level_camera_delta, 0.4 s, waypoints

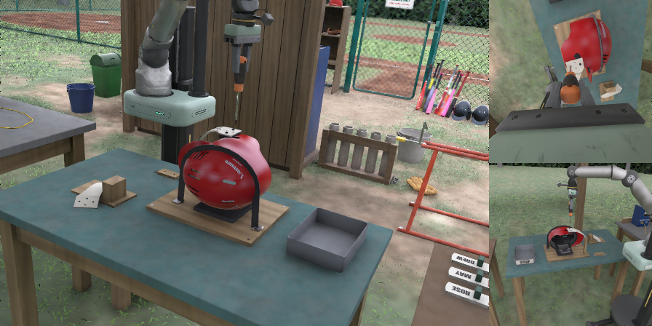R 6 226 1319, 0 100 0, -62 0 -78, 31. Base. Camera 656, 3 37 93, 100 -8 0

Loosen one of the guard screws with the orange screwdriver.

R496506503500500500490 B500500500
